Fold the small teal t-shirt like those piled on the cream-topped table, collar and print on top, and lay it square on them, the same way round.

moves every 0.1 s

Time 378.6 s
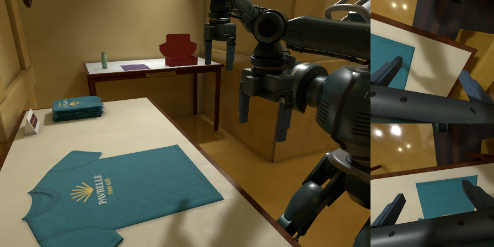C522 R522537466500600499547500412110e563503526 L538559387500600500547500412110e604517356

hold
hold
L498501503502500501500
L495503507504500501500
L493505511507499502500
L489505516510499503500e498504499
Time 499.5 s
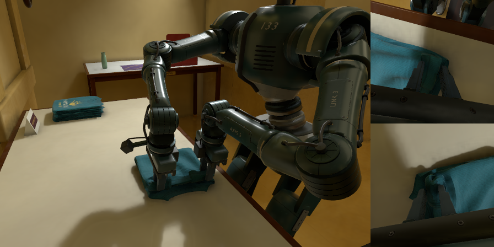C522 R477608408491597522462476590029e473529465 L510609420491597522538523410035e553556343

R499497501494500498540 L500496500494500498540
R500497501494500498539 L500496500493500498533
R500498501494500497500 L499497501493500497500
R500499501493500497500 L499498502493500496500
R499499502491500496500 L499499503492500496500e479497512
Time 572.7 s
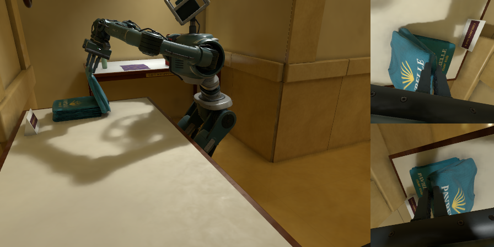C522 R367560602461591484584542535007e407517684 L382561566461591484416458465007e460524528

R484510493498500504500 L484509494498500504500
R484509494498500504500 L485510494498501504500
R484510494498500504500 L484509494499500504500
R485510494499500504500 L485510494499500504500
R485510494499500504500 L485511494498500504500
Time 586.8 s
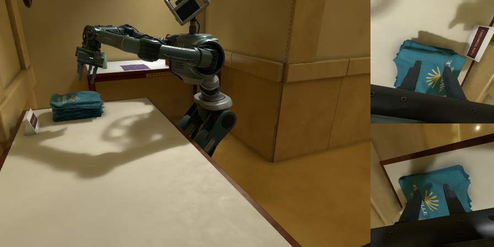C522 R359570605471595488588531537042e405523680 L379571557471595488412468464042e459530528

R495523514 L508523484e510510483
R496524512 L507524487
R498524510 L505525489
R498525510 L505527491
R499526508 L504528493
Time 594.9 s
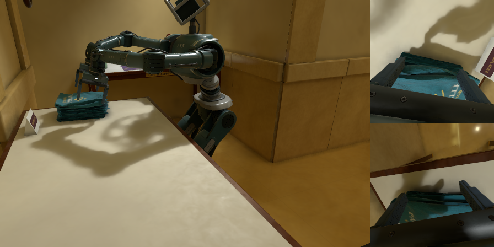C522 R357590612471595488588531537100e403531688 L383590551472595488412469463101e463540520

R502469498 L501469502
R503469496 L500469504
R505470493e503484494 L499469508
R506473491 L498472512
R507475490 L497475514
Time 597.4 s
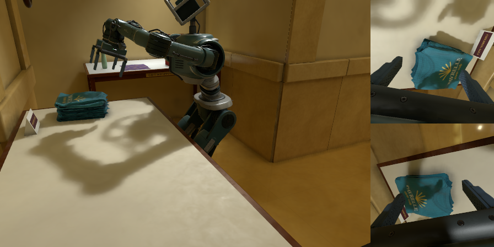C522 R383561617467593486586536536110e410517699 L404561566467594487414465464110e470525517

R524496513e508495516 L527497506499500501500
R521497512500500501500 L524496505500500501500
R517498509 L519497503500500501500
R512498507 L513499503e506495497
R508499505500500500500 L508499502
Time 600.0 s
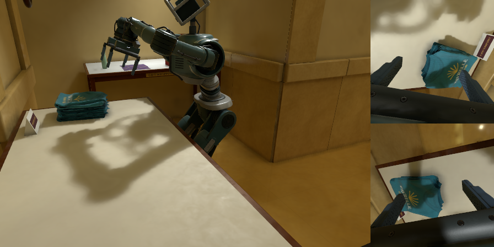C522 R394559624465593486585538536110e413516706 L417559569465593486414463464110e475522514

done
